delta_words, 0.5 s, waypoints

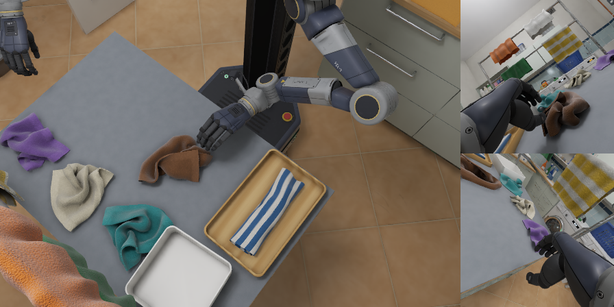R -577 986 685, 1 99 -14, 6 -14 -99, 50, tips 15 15 125, 21 79 125, 4 79 126, -12 80 122, -27 82 109. L -69 1019 450, -58 62 -52, 46 78 42, 24, tips 15 -27 124, 21 -66 125, 4 -66 125, -13 -67 122, -27 -69 109. Base. Camera 1099, 0 93 37, 100 0 0

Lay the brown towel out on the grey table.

R right 0 close 1t500500500i500500501m500500500r500500500l500499500 L left 37 down 11 near 32 close 1t500500500i500499500m500500500r500500500l500500500 B500500500
